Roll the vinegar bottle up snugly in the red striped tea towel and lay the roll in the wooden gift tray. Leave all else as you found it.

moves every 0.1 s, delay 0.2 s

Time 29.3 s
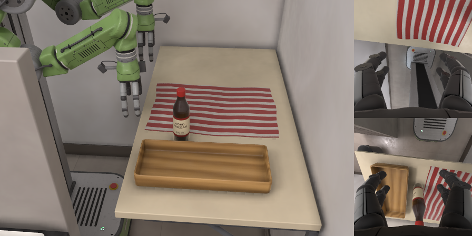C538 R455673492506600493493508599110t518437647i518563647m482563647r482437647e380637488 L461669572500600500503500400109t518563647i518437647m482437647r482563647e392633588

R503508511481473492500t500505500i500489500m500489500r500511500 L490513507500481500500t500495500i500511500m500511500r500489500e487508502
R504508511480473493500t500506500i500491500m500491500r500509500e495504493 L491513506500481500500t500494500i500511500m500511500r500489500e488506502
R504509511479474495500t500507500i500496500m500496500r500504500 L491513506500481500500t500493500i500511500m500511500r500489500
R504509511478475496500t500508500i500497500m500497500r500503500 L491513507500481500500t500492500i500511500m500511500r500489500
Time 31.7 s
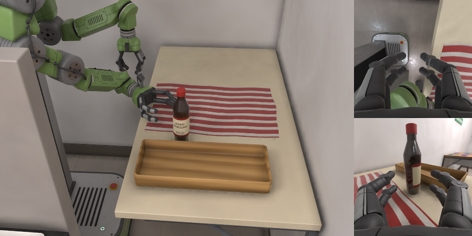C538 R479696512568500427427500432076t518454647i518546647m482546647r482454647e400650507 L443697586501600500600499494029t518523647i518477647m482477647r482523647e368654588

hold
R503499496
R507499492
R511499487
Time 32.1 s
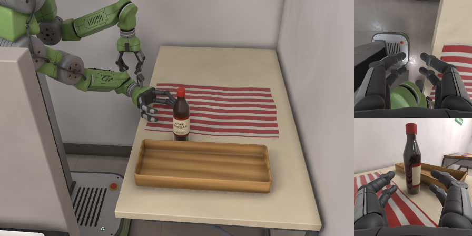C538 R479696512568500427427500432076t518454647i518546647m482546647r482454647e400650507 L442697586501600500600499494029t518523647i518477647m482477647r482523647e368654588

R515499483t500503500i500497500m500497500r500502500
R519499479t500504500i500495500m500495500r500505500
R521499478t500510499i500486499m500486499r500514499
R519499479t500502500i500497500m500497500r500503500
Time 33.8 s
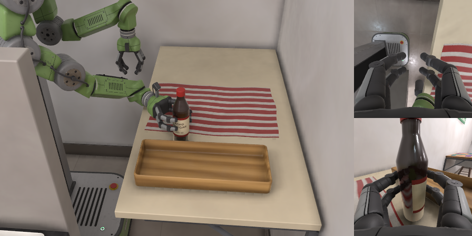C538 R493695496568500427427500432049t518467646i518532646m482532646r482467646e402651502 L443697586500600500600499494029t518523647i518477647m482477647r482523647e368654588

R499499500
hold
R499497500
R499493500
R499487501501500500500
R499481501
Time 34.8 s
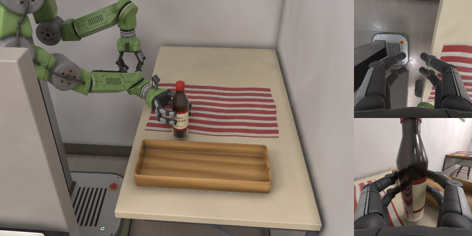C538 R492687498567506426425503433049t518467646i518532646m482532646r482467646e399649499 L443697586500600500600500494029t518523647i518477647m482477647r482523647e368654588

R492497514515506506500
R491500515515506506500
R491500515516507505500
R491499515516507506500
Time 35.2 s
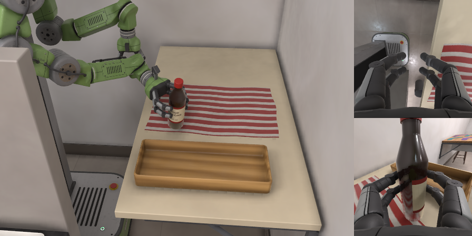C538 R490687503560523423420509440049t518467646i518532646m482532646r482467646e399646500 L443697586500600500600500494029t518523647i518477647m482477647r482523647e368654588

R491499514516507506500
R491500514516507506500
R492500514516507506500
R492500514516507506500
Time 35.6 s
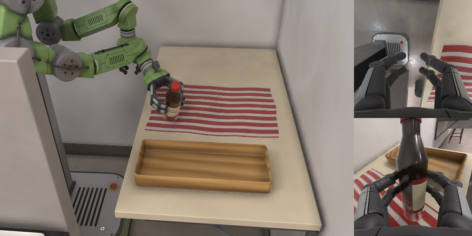C538 R486688510548548427413515453049t518467646i518532646m482532646r482467646e401643503 L443697586500600500600500494029t518523647i518477647m482477647r482523647e368654588

R491499514517507506500
R491500514517507506500
R491499514516507506500
R491500514516507506500
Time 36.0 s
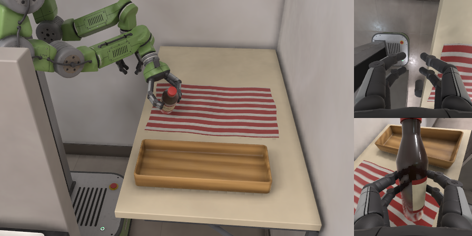C538 R482689516536569437408517466049t518467646i518532646m482532646r482467646e403640504 L443697586500600500600500494029t518523647i518477647m482477647r482523647e368654588

R491500514516507506500
R491500513516507506500
R491500513516507506500
R491500513517507506500
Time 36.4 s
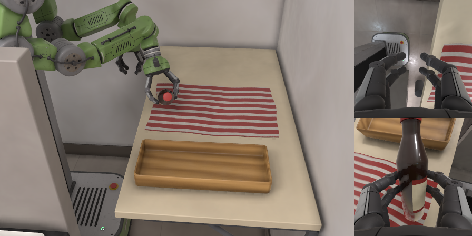C538 R479691523524584452403515480049t518467646i518532646m482532646r482467646e405639504 L443697586500600500600500494029t518523647i518477647m482477647r482523647e368654588

R491500513517507506500
R491500512516507506500
R491500513516506506500
R491500513516506506500
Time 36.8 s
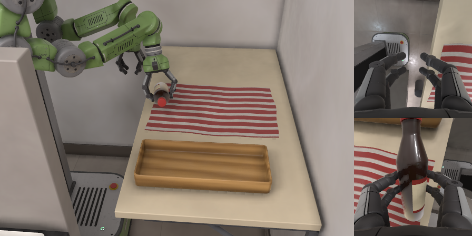C538 R475692529512595472401510493049t518467646i518532646m482532646r482467646e405640502 L443697586500600500600500494029t518523647i518477647m482477647r482523647e368654588

R492500512515506505500
R492500510513506505500
R494500508511505504500
R495499506508503503500
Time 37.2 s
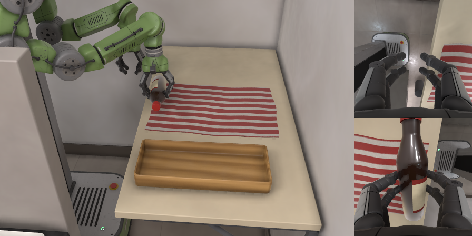C538 R472693534504599490400504502049t518467646i518532646m482532646r482467646e405641500 L443697586500600500600500494029t518523647i518477647m482477647r482523647e368654588

R497499503504502501500
hold
hold
hold
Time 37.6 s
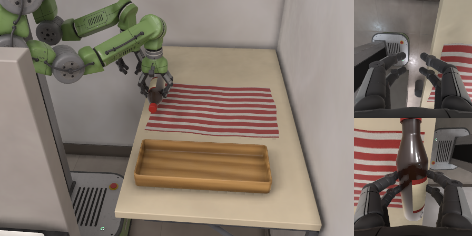C538 R471694537500600500400500507049t518467646i518532646m482532646r482467646e405643499 L443697586500600500600500494029t518523647i518477647m482477647r482523647e368654588

B503502499
B512506497
B526513495
B538519493
R506500502500500501500 B548525491
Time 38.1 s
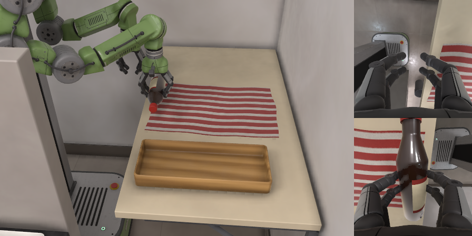C538 R471693537501600500400501507049t518467646i518532646m482532646r482467646e406643500 L444697587501600500600499493029t518523647i518477647m482477647r482523647e370654589

B553527489
R503499502 B554528489
B551526489
B545523490
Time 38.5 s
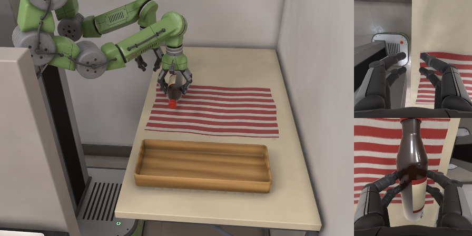C538 R495693544500600500401500510049t518467646i518532646m482532646r482467646e430643509 L469697594500600500600500490029t518523647i518477647m482477647r482523647e397654600

B535517492
B522511496
B509505498
hold
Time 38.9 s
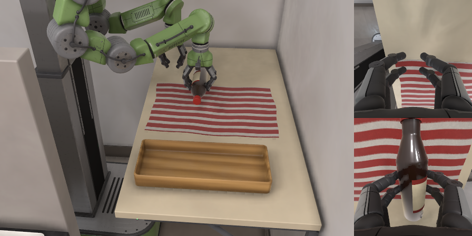C538 R514694549500600500401500513049t518467646i518532646m482532646r482467646e445643514 L489698600500600500599500488029t518523647i518477647m482477647r482523647e414653606

hold
hold
hold
hold
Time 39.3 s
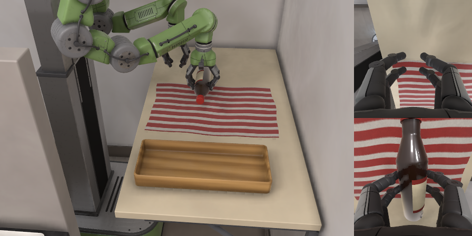C538 R513693548500600500401500513049t518467646i518532646m482532646r482467646e445643515 L488697599501600500599499487029t518523647i518477647m482477647r482523647e414654606

hold
hold
hold
hold
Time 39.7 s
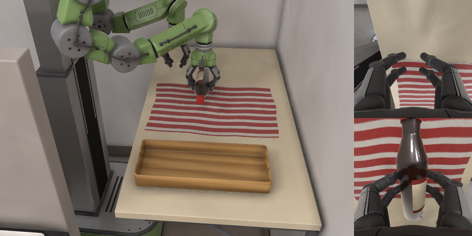C538 R514694549500600500401500513049t518467646i518532646m482532646r482467646e446643515 L490697600500600500599500487029t518523647i518477647m482477647r482523647e415654606

hold
R499502500
R500508500
R500515500
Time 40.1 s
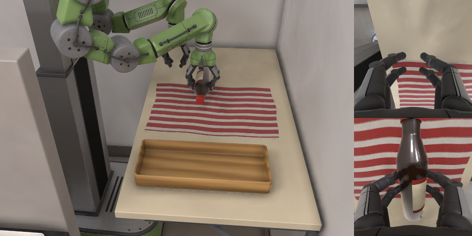C538 R514693549500600500401500513049t518467646i518532646m482532646r482467646e446643515 L489697600501600500599499487029t518523647i518477647m482477647r482523647e414654606

R499521501500499500500
R498526501
R498527501
R498523500
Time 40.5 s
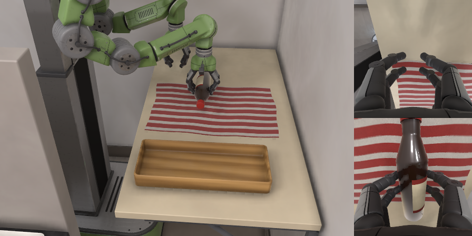C538 R514700549500600500401500512049t518467646i518532646m482532646r482467646e446645515 L489697600500600500599500487029t518523647i518477647m482477647r482523647e415654606

R498517500501499499500
R499509500
R499505500t500522494i500469490m500469490r500532489
Rt500507499i500489498m500489498r500512498
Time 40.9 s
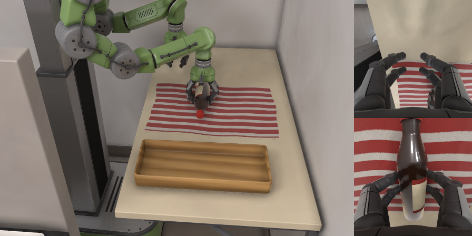C538 R514711549500600500401500511049t518467646i518532646m482532646r482467646e445649514 L489697600500600500599500487029t518523647i518477647m482477647r482523647e414654606

Rt500499500i500500501m500500501r500499500
Rt500499500i500501500m500501500r500499500
Rt500498500i500501500m500501500r500499500
Rt500498500i500502500m500502500r500498500
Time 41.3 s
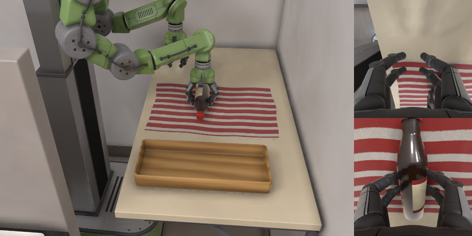C538 R514712549500600500401500511051t518466646i518533646m482533646r482466646e445649514 L489697600501600500599499487029t518523647i518477647m482477647r482523647e414654606

Rt500494500i500506500m500506500r500494500
Rt500494500i500508500m500507500r500493500
Ri500506500
hold
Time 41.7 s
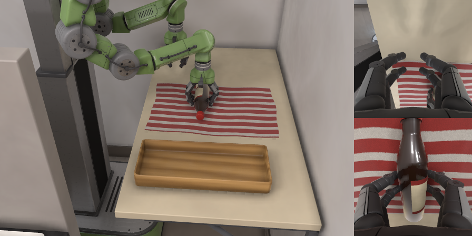C538 R514712549500600500401500511060t518462646i518537646m482537646r482462646e445650514 L489697600500600500599499487029t518523647i518477647m482477647r482523647e415654606

hold
hold
R499495499 L499500498
R499489499 L498501496
R497480497 L496502493
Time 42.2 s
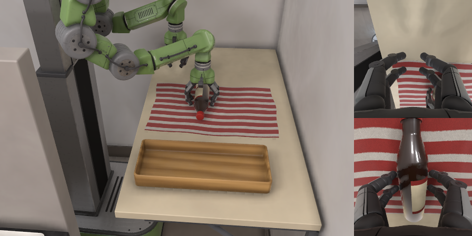C538 R514712549500600500401500511067t518459646i518542646m482541646r482458646e445649514 L489697600500600500599499487029t518523647i518477647m482477647r482523647e414654606

R493473494t500503501i500497501m500497501r500503501 L495503490
R487470488t500509501i500491501m500491501r500509501 L494504487
R480472482t500512500i500488500m500488500r500512500 L493505485
R471481476t500512500i500488500m500488500r500512500 L493505484500499500500
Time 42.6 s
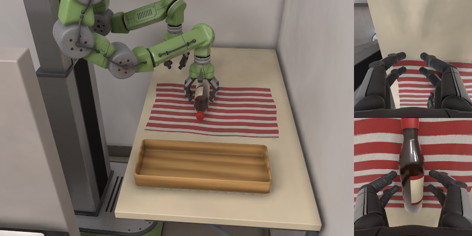C538 R512703548501600501401501511065t518460646i518541647m482540647r482459647e442647513 L488699596500600500599500487029t518523647i518477647m482477647r482523647e413654609

R463491472t500511500i500488500m500488500r500512500 L493505484
R458500469t500508499i500489498m500489498r500511498 L493505484
R456504467t500501500i500498500m500499500r500501500 L493506485
R455506467t500502499i500497499m500497499r500503499 L493506486
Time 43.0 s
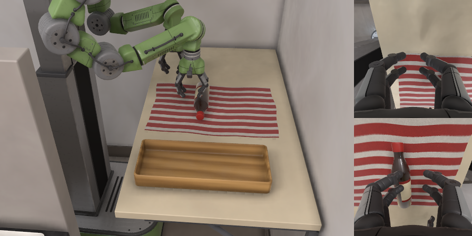C538 R502696539501600501401501511039t518473647i518528647m482528647r482472647e431645507 L485701591500600500599500488029t518523647i518477647m482477647r482523647e413655612

R456507468t500512496i500484495m500485495r500515495e452501484 L494507488e500500505
R459509470499500501500t500501500i500499500m500499500r500501500 L496510490
R463512473t500503500i500494499m500494499r500506499 L498513493
R473518480t500494503i500508503m500508503r500493503 L499515497
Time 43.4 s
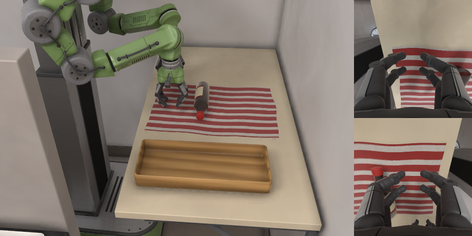C538 R483698526501600501401501511026t518479645i518521645m482521645r482479645e411645500 L483703585500600500599500488029t518523647i518477647m482477647r482523647e414655616

R482523487 L499516499
R491526493t500497501 L500515500
R496525497 L501512500
R499520500 L500509500
